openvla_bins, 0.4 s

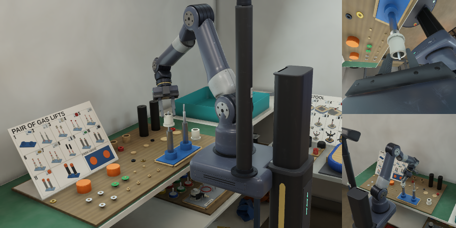R -12 0 1718, 13 96 -23, 99 -11 12, 39. Base. Camera 1589, -6 -95 -31

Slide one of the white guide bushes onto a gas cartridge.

130 142 133 128 127 130 69 128 128 128
